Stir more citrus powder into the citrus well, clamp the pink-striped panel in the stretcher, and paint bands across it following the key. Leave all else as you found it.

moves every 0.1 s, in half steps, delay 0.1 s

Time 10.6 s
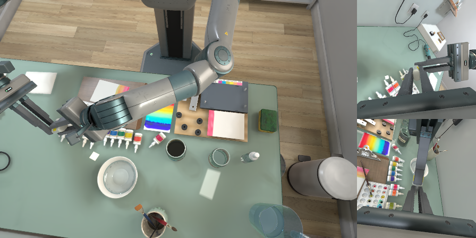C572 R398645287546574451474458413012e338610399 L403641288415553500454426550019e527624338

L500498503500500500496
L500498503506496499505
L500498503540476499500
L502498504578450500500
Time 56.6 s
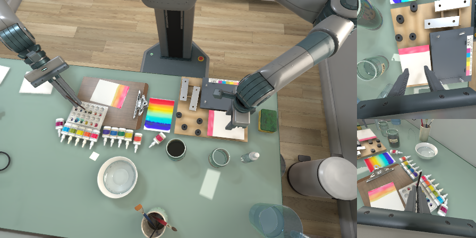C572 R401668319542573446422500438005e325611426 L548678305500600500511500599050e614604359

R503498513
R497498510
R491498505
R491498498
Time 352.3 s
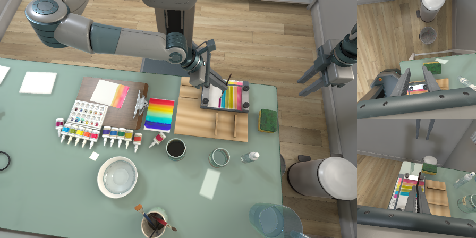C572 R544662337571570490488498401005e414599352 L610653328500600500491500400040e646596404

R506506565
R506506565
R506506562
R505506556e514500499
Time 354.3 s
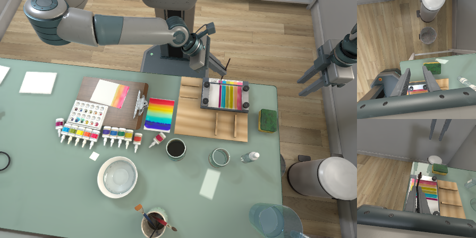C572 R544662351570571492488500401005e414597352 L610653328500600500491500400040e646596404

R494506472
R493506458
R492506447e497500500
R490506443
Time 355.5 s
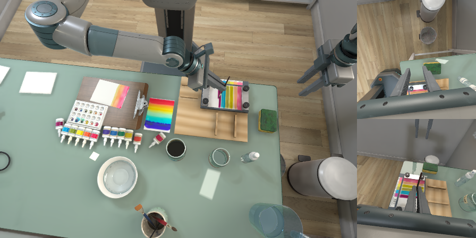C572 R542662332571570493489502401005e412602352 L610653328500600500491500400040e646596404

R489506447
R492506460
R493504476
R496500489
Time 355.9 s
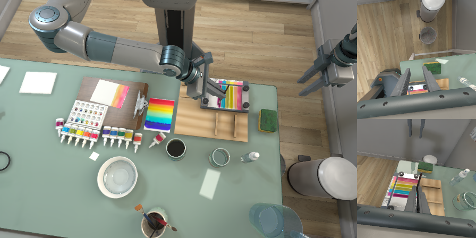C572 R541662325571570493489502401005e412605351 L610653328500600500491500400040e646596404

R495492496
R497480497
R497470500
R497470503
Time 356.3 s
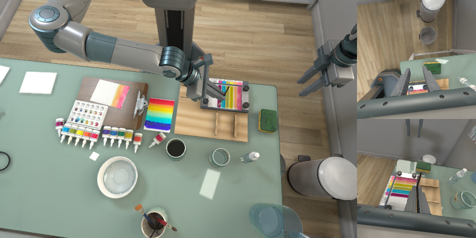C572 R541661324570571492488500401005e412603351 L610653328500600500491500400040e646596404

hold
hold
hold
hold
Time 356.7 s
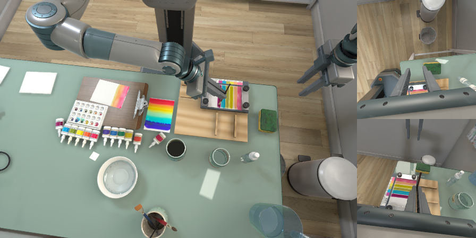C572 R541658324570571492488500401005e412602352 L610653328500600500491500400040e646596404

R499478502e502488501
R494458498500502500500e500476503
R476438475502508501500e492462506
R452430448502516504500
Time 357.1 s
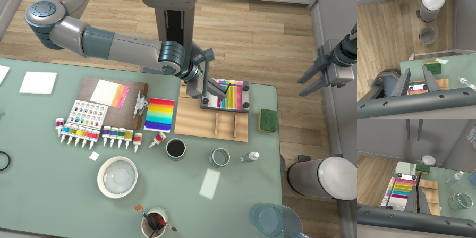C572 R541655324570571491488500401005e411599352 L610653328500600500491500400040e646596404

R428432417502524507500
R411440401502530510500
R400446389502534510500
R395450382502534510500
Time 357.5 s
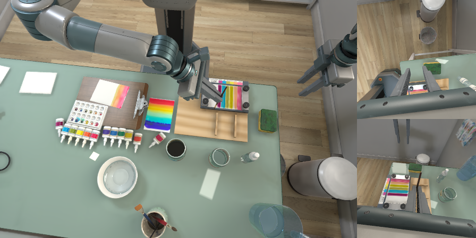C572 R533647314567573486478501402005e408593354 L610653328500600500491500400040e646596404

R393452381502534510500
R389458380501530508500
R386466380501524506500
R386482383499516504500
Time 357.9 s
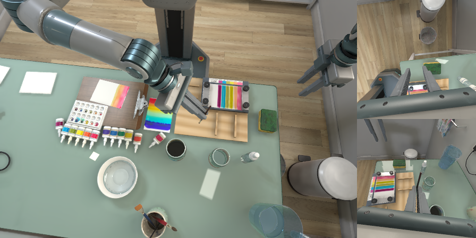C572 R515639293559577475460501408005e402589356 L610653328500600500491500400040e646596404

R399522399500510503500
R420566421
R450604451
R473622476e495570491
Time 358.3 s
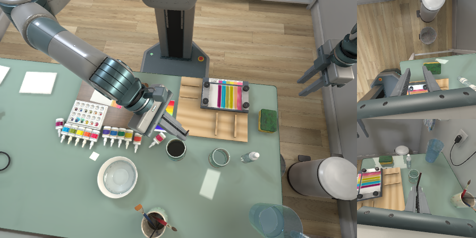C572 R501643278557578472456501410005e400596355 L610653328500600500491500400040e646596404

R488612493
R493590499
R489556494
R485534487
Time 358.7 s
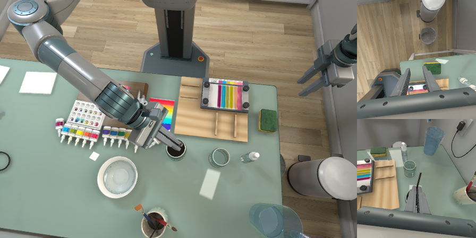C572 R499659276556578472455500411005e399604354 L610653328500600500491500400040e646596404

R498514483
R516506490
R528500507
R527498524
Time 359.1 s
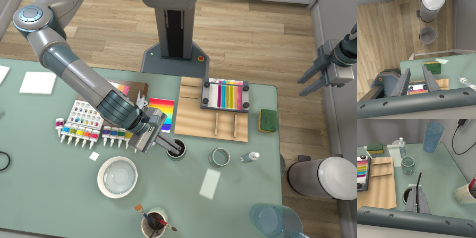C572 R499663273556578472455500411005e402606353 L610653328500600500491500400040e646596404

R508496535
R485496537
R468498523
R462498502
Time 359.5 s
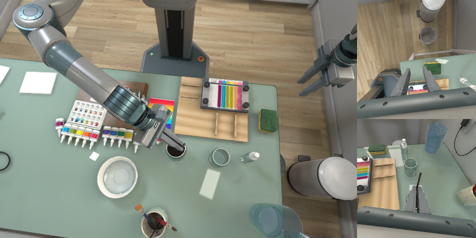C572 R500662278556578471455500411005e398604354 L610653328500600500491500400040e646596404

R471498481
R490498468
R511498470
R528498482
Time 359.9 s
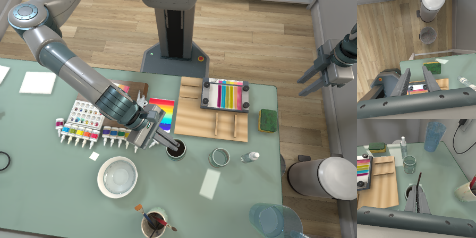C572 R496662276556578472455500411005e397605355 L610653328500600500491500400040e646596404

R532498503
R529498521
R518496525
hold
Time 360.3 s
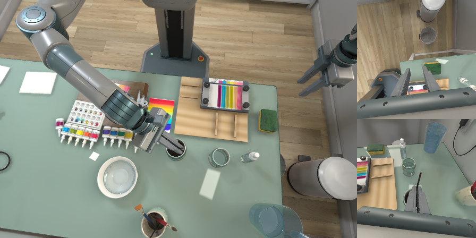C572 R501663275556578472455500411005e402605353 L610653328500600500491500400040e646596404

hold
hold
hold
R489498514
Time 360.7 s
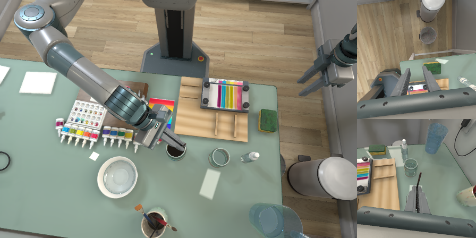C572 R502662276556578472455500411005e401605354 L610653328500600500491500400040e646596404

R478498521
R464498515
R460498501
R470498480
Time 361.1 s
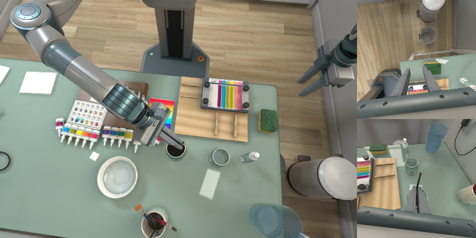C572 R500662278556578472455500411005e398604354 L610653328500600500491500400040e646596404

R486496470
R498476475
R505450488
R507406501
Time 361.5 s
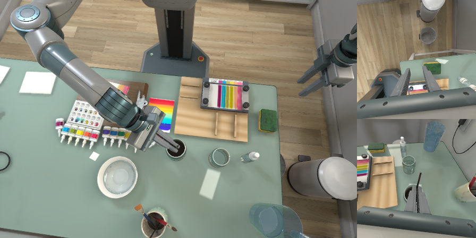C572 R497662275556578472455500410005e398606354 L610653328500600500491500400040e646596404

R506374515497500503500e512424507
R495370532493498515500e510400513
R475390552490494531500e505384522
R450438570486488551500
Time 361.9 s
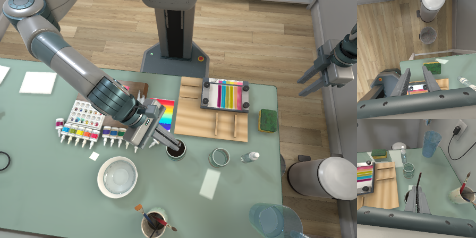C572 R497647275555578471455499411005e399596355 L610653328500600500491500400040e646596404

R427482585484482567500
R411520592485478578500
R401540595487476585500
R395552593491476586500
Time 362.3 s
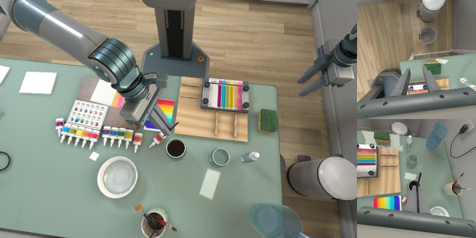C572 R489641286533589467466479408005e399579360 L610653328500600500491500400040e646596404

R388558592496476587500
R381564591503476588500
R377568590507474589500e555460506
R369572589513476588500e560472500
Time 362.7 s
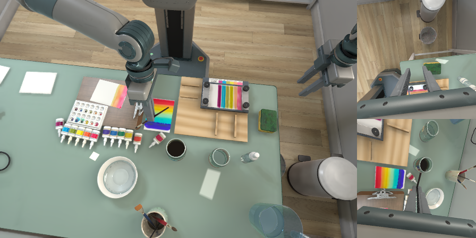C572 R473649300496594465490465407005e402569363 L610653328500600500491500400040e646596404

R362574589516476588500
R355574588521478587500
R351576587525480586500
R353576581527484577500
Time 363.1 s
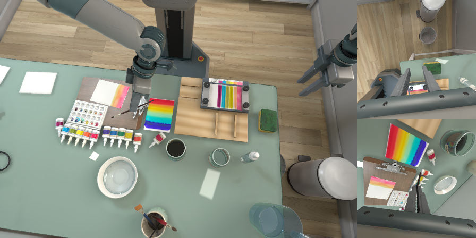C572 R451662314455584468520475405005e412565363 L610653328500600500491500400040e646596404

R364578574528488567500e545548470
R388580561522492549500e524562468
R413582545516496534500e500582466
R439584533e483592468
